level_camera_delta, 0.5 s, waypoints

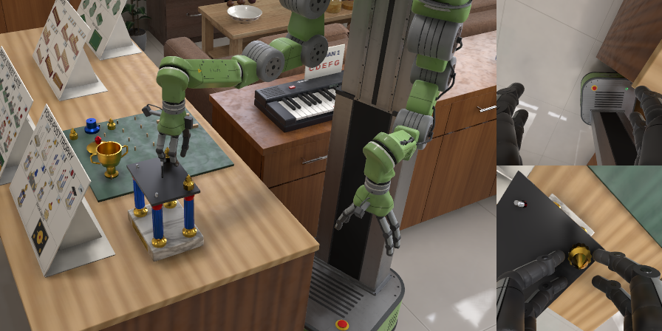R -166 982 1423, -3 100 1, 31 0 95, 33, tips 19 -24 147, 18 24 147, -18 24 147, -18 -24 147. L 346 1048 1195, 0 100 0, -78 0 63, 126, tips 18 74 147, 18 -74 147, -18 -74 147, -18 74 147. Base. Camera 1956, 2 58 82, 100 -4 0

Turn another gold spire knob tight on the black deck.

R494500519500366500490t500506499i500492498m500492498r500508498 L499500501500500500500 B499500500
